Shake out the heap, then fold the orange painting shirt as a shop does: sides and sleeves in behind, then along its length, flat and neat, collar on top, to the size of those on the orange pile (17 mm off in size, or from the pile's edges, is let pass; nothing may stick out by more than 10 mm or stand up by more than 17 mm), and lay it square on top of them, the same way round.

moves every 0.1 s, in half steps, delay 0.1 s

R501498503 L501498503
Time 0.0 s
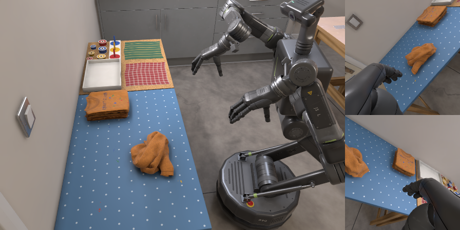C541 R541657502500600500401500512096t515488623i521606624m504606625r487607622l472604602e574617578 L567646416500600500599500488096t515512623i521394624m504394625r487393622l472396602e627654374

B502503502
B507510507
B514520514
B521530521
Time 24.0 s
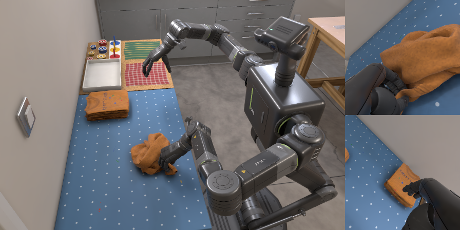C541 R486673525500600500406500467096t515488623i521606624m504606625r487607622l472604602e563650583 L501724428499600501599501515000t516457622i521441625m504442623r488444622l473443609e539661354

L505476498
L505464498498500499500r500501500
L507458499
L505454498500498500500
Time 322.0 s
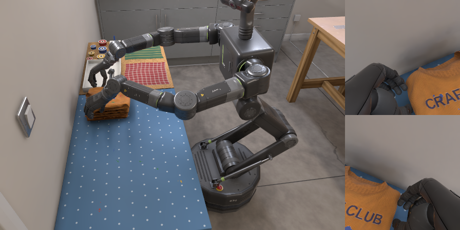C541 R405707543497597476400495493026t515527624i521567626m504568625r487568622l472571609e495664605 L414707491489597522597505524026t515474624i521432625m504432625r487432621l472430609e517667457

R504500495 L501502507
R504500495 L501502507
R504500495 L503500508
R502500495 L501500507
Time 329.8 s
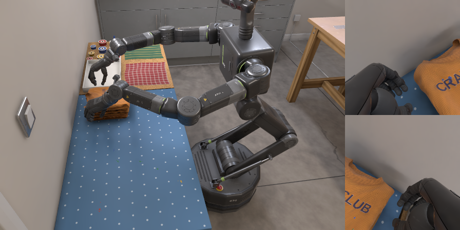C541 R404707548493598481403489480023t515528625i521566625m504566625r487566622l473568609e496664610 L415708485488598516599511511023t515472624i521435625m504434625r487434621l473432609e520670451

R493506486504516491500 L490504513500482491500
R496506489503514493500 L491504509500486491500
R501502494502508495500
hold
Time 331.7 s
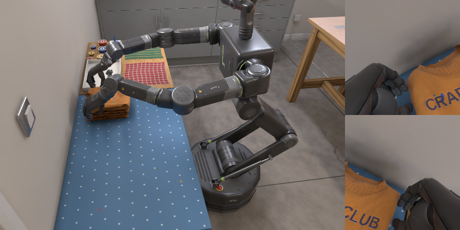C541 R403709543497599484400496492023t515528625i521566625m504566625r487566622l473568609e495662598 L412709491493599515597503522023t515472624i521435625m504434625r487434621l473432609e515666464

R502498495 L502496510
R505496494 L502496510
R505496494 L501496512
R505496494 L501494512
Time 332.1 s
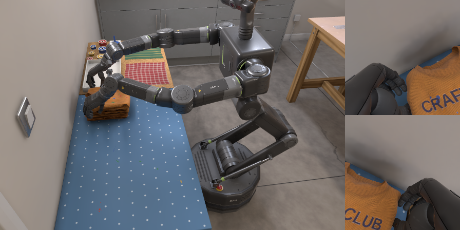C541 R403709542497599484400496492023t515528625i521566625m504566625r487566622l473568609e495662597 L411709493493599515597503522023t515472624i521435625m504434625r487434621l473432609e514666465

R503498493 L502494510
R503496493 L503496508
R504496495 L503496508
R504496495 L501494507
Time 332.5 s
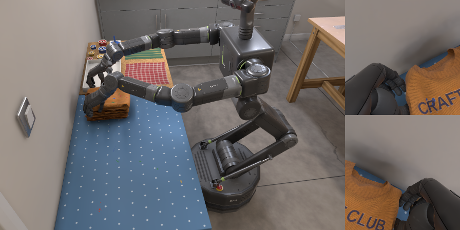C541 R403708540497599484400496492023t515528625i521566625m504566625r487566622l473568609e495662596 L411708495493599515597503522023t515472624i521435625m504434625r487434621l473432609e514666467

L501494507
R504496495 L503494508
R503496497 L504496506
L502496505
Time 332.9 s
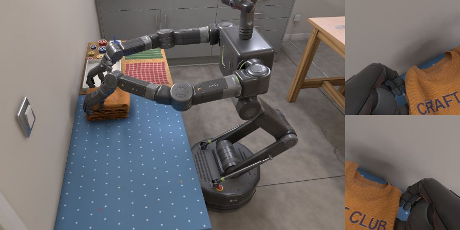C541 R403708540497599484400496492023t515528625i521566625m504566625r487566622l473568609e494662595 L411708496493599515597503522023t515472624i521435625m504434625r487434621l473432609e513665468

hold
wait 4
R504496500 L504498500
hold
hold
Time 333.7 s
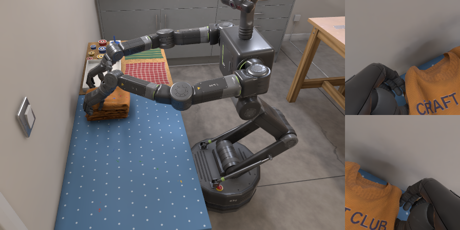C541 R404708539497599484400496492023t515528625i521566625m504566625r487566622l473568609e494662595 L411708497493599515597503522023t515472624i521435625m504434625r487434621l473432609e513665469

hold
R504498506 L505498494
R502500510 L507500485
R502500514500498500500 L506500481500498500500
R502498514 L507498479
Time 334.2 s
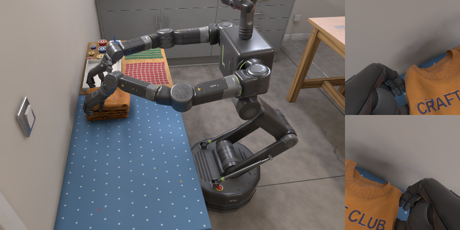C541 R403708541497599484400496492023t515528625i521566625m504566625r487566622l473568609e495662596 L411708495493599515597503523023t515472624i521435625m504434625r487434621l473432609e513666467

R501496518 L507498475
R502496521e499494508 L508496473e505496480
R502492525e500492515 L510494472e504494476
R504486526 L511490470
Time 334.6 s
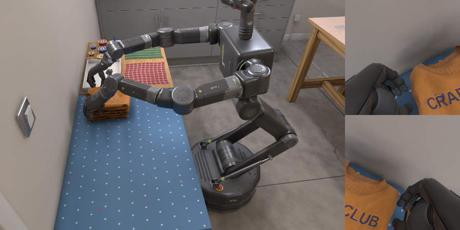C541 R403708545498599484400496491023t515528625i521566625m504566625r487566622l473568609e495662599 L412708490493599514597503523023t515472624i521435625m504434625r487434621l473432609e515666463

R507484518 L512488479500502500500
R510480511500496500500 L512484488500504500500
R513476506500492500500 L516478494500508500500
R517470506500488500500 L519470497500512500500
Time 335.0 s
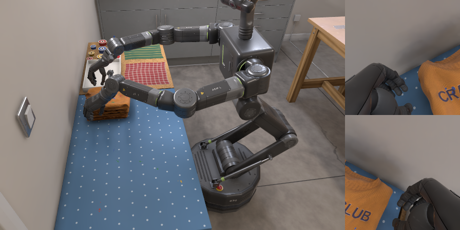C541 R404705548498599484401496489023t515528625i521566625m504566625r487566622l473568609e495661604 L414706486493599514598503521023t515472624i521435625m504434625r487434621l473432609e516665458

R520466505500484500500 L520464500500516500500
R522464505500480500500 L520460500500520500500
R523464504500480500500 L522460501500520500500
R523464504501482498500 L521464503500518500500
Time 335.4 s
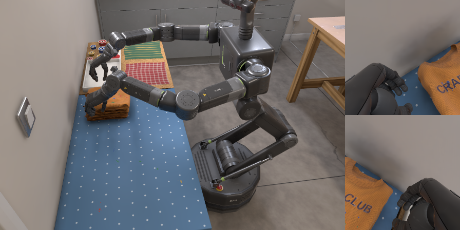C541 R408699549500599484403496477023t515528625i521566625m504566625r487566622l473568609e495659609 L418699486495599515600504509023t515472624i521435625m504434625r487434621l473432609e518664453

R521466503501484498500 L519466502500516500500
R519470502501484498500 L518468504498516499500
R519472502503486499500 L519470506499514497500
R520472500503486499500 L518472508499514497500
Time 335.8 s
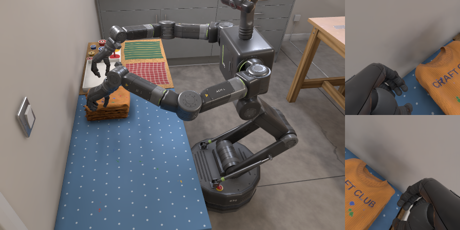C541 R412692549502599485406497465023t515528625i521566625m504566625r487566622l473568609e496657612 L422692487497599515600503497023t515472624i521435625m504434625r487434621l473432609e519662449

R518472499503486499500 L516474507496512498500
R518474499504488500500 L516474509496512498500
R516476498504490500500 L514476508496512498500
R516480498503490499500 L514480508496510498500
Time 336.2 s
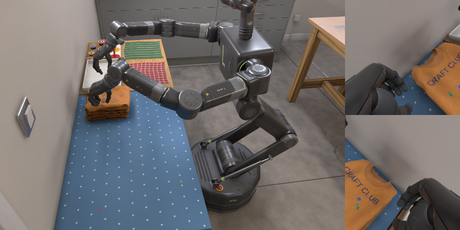C541 R415687550504599488410498457023t515528625i521566625m504566625r487566622l473568609e496655613 L425687488500599513599502488023t515472624i521435625m504434625r487434621l473432609e519659449

R514482498503490499500 L514482508496508498500
R512484499504492500500 L512484508496508498500
R509488500 L506488505
L504494502
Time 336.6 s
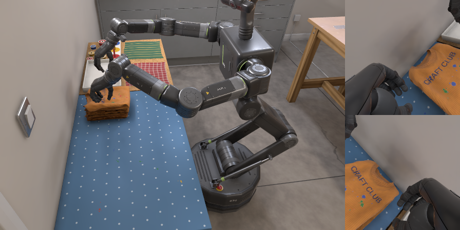C541 R417684549505599491413500451023t515528625i521566625m504566625r487566622l473568609e496653614 L427684490502599510598500481023t515472624i521435625m504434625r487434621l473432609e519658449

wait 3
R503498499 Li500499501
Lt515496501i501488502m500495502r500499501
Lt539476492i502460497m499472505r499487503l498496500
Lt550457477i504442486m500439496r498466502l493481498
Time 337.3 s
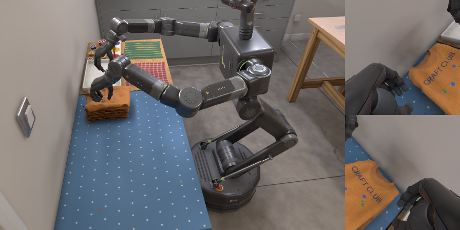C541 R418684549505599491413500451023t515528625i521566625m504566625r487566622l473568609e496653614 L427684490502599510598500481024t518472624i521432626m504434626r487434621l473432609e519657449

Lt536443461i504442476m500427481r496439488l490464491
Lt504443455i503462477m501441472r496435474l490457482
Li502481485l493468482
Lt490481483i501491491r499481484l498483487
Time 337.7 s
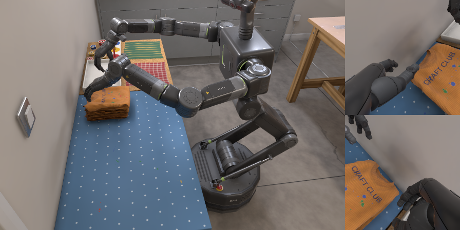C541 R417684549505599491413500451023t515528625i521566625m504566625r487566622l473568609e496653614 L427684490502599510598500481038t569416590i526366606m504358613r483375614l463398602e519657449

Lt494494496i501495495m500497496r500495494l499492493
L502498501t497498499r500499498l500495494
L502504505501498503500t497499501m500499499
L501510512501498507500l500498497
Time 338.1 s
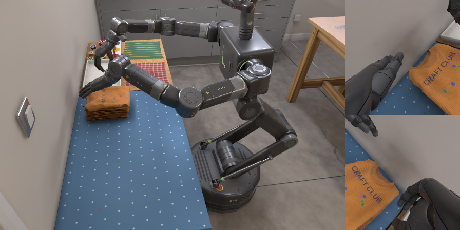C541 R418684549505599491413500451023t515528625i521566625m504566625r487566622l473568609e496653614 L427684490502599510598500481029t557396574i527357597m504347602r482355598l460378587e519657449

L500514515500496509500l499498498
L499516517500496509500
L498520519501496512500t501500500
L500522520501496512500l500498498e504516495
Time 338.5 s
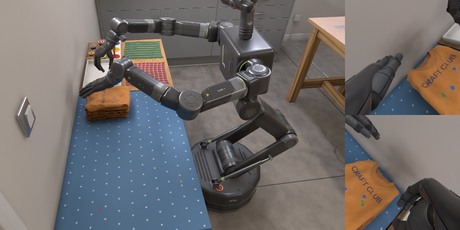C541 R418684549505599491413500451023t515528625i521566625m504566625r487566622l473568609e496653614 L426687493496599511599506484030t556396574i527357597m504346602r482355598l460377586e520660448

L499524522501494513500e504516495
L499524522501494513500t498500500
L500528520499492513500t499500500
L500528520498492514500
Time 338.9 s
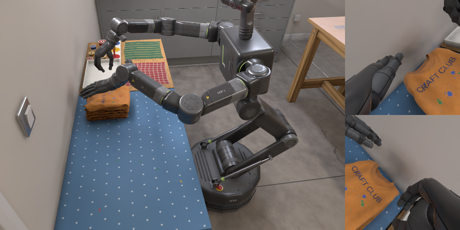C541 R418684549505599491413500451023t515528625i521566625m504566625r487566622l473568609e496653614 L425692497487599511598515488030t556396574i527357597m504347602r482355598l460376585e521664447

L498530519498492514500
L498532519498492514500
L500532520498490514500
L503532519498490514500
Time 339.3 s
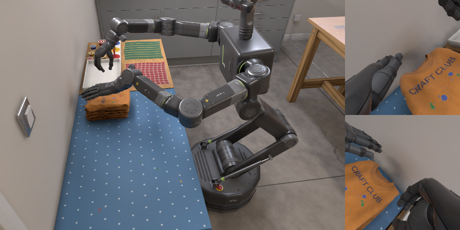C541 R418684549505599491413500451023t515528625i521566625m504566625r487566622l473568609e496653614 L424699501476597508597525494030t555396574i527357597m504347602r482355598l460376585e522670448

L501532518498490514500
L502534516498492514500
L502534514498490514500
L503534512495488515500
